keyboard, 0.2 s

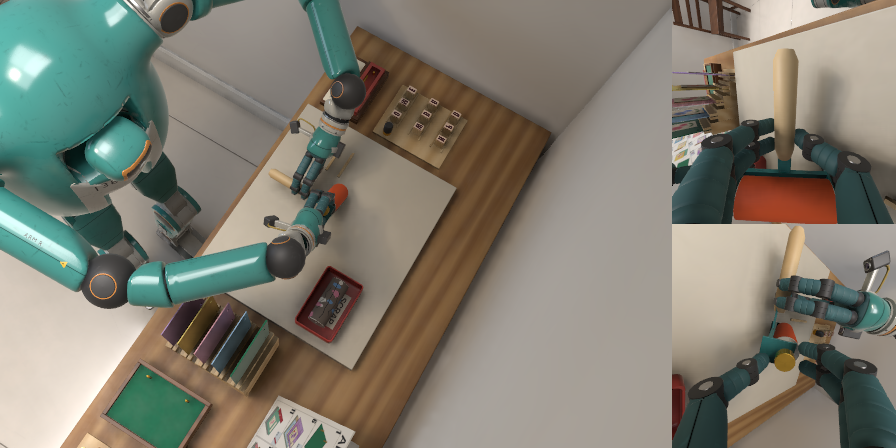R 67 1276 464, 32 71 63, 11 -69 72, 32, tips 0 -25 145, 12 24 146, -12 24 147. L 27 1336 535, -36 68 -64, 35 74 58, 15, tips 0 17 145, 12 -15 146, -12 -15 146. Base. Camera 1412, 7 94 32, 100 -7 0

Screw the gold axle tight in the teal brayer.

R> k7 q16 l14 L> x15
